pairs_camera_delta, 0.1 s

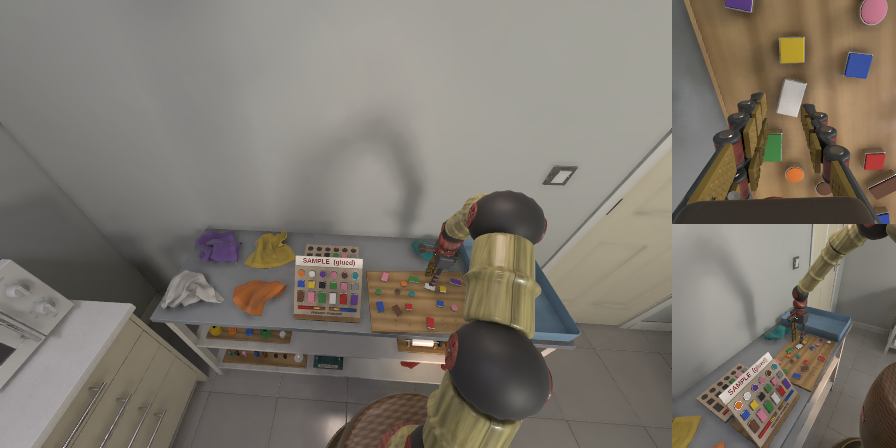R 390 219 1025, -1 72 70, -16 69 -71, 32. Base. Camera 1743, 0 -72 -69

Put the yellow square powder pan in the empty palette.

position x=+40 y=+14 z=-7 rotation rx=-0.1 ry=+0.5 rz=-0.2 | base forward=+0 left=+0 turn_left=+0.0
